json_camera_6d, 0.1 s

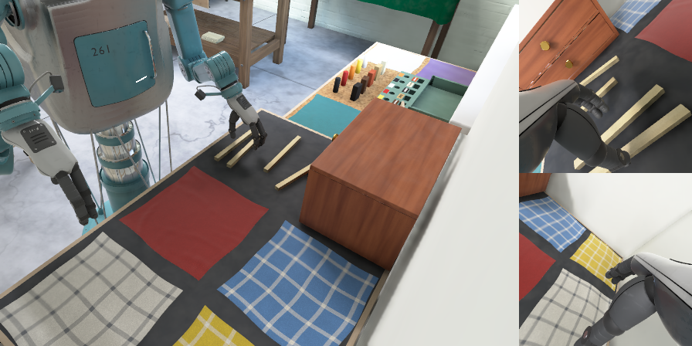R -321 39 620, -6 74 67, 73 49 -48, 96, tips 15 -12 123, 21 106 124, 4 106 125. L -44 -99 1086, -6 74 67, -83 -41 38, 68, tips 15 -5 125, 21 -89 126, 4 -88 125. Base. Camera 687, 6 -74 -67
{"right": {"position": [-0.321, 0.039, 0.620], "rotation": [0.680, -0.458, 0.572, 0.731, 0.489, -0.477], "gripper": 0.096, "thumb": [0.015, -0.012, 0.123], "index": [0.021, 0.106, 0.124], "middle": [0.004, 0.106, 0.125]}, "left": {"position": [-0.044, -0.099, 1.086], "rotation": [-0.549, 0.533, -0.644, -0.833, -0.405, 0.376], "gripper": 0.068, "thumb": [0.015, -0.005, 0.125], "index": [0.021, -0.089, 0.126], "middle": [0.004, -0.088, 0.125]}, "base": [0.000, 0.000, 0.000]}

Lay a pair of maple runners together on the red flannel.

{"right": {"position": [-0.321, 0.039, 0.620], "rotation": [0.680, -0.458, 0.572, 0.731, 0.489, -0.477], "gripper": 0.096, "thumb": [0.015, -0.012, 0.123], "index": [0.021, 0.106, 0.124], "middle": [0.004, 0.106, 0.125]}, "left": {"position": [-0.046, -0.101, 1.087], "rotation": [-0.557, 0.529, -0.641, -0.829, -0.410, 0.381], "gripper": 0.068, "thumb": [0.015, -0.006, 0.125], "index": [0.021, -0.088, 0.126], "middle": [0.004, -0.088, 0.125]}, "base": [0.000, 0.000, 0.000]}
